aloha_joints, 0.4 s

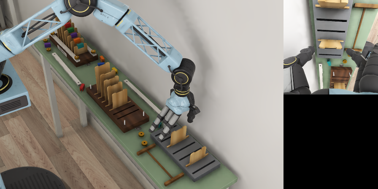R joints 27 51 -16 80 16 51 129, 694 -475 134, 1 0 -100, -100 -6 -1, 97, tips 0 -61 176, 30 124 158, 0 59 178, -30 124 157. Torso joints 569. Base. Camera -60 -1420 1284, 40 66 -63, 86 -51 0
[0.474, 0.893, -0.278, 1.398, 0.285, 0.886, 2.246, 0.63, 0.000, -0.061, 0.176, 0.030, 0.124, 0.158, 0.000, 0.059, 0.178, -0.030, 0.124, 0.157, 0.569, 0.000, 0.000, 0.000]

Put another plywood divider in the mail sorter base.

[0.473, 0.932, -0.276, 1.401, 0.291, 0.843, 2.235, 0.51, 0.000, -0.050, 0.176, 0.030, 0.125, 0.157, 0.000, 0.048, 0.178, -0.030, 0.124, 0.157, 0.569, 0.000, 0.000, 0.000]
